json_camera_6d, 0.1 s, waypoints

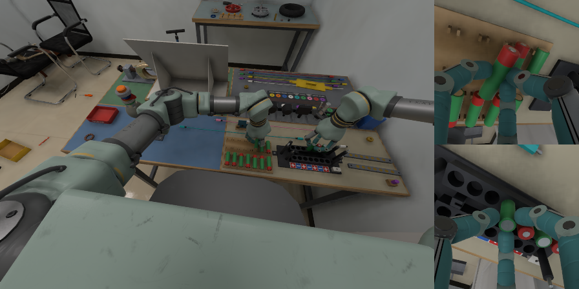R 420 0 628, 0 52 86, 99 12 -7, 18, tips 0 -17 146, 16 9 146, -15 8 146. L 192 -14 663, 27 49 83, 71 -69 17, 9, tips 0 8 146, 20 -13 147, -6 -2 146. Base. Camera 615, 0 -51 -86
{"right": {"position": [0.420, 0.000, 0.628], "rotation": [0.137, -0.848, 0.512, 0.991, 0.118, -0.069], "gripper": 0.018, "thumb": [0.000, -0.017, 0.146], "index": [0.016, 0.009, 0.146], "middle": [-0.015, 0.008, 0.146]}, "left": {"position": [0.192, -0.014, 0.663], "rotation": [-0.656, -0.541, 0.526, 0.706, -0.686, 0.174], "gripper": 0.009, "thumb": [0.000, 0.008, 0.146], "index": [0.020, -0.013, 0.147], "middle": [-0.006, -0.002, 0.146]}, "base": [0.000, 0.000, 0.000]}

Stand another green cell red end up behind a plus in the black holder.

{"right": {"position": [0.400, -0.025, 0.587], "rotation": [0.137, -0.848, 0.512, 0.991, 0.118, -0.070], "gripper": 0.031, "thumb": [0.000, -0.024, 0.146], "index": [0.021, 0.012, 0.146], "middle": [-0.020, 0.012, 0.146]}, "left": {"position": [0.201, -0.030, 0.616], "rotation": [-0.249, -0.795, 0.553, 0.861, -0.443, -0.249], "gripper": 0.000, "thumb": [0.000, -0.004, 0.140], "index": [0.002, -0.001, 0.138], "middle": [0.007, 0.004, 0.138]}, "base": [0.000, 0.000, 0.000]}
